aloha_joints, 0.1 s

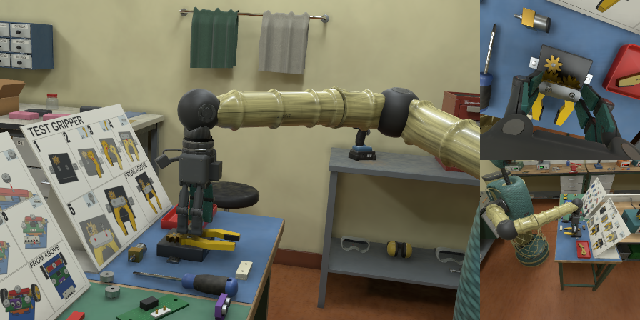R joints 103 15 86 92 103 89 37, 718 136 68, 0 0 -100, 63 -78 0, 70. Torso joints 488. Base. Camera -104 725 428, 74 -63 -22, -64 -77 6
[1.799, 0.263, 1.504, 1.601, 1.794, 1.561, 0.653, 0.62, 0.488, 0.000, 0.000, 0.000]

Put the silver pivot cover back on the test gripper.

[1.796, 0.256, 1.502, 1.598, 1.788, 1.552, 0.657, 0.57, 0.488, 0.000, 0.000, 0.000]
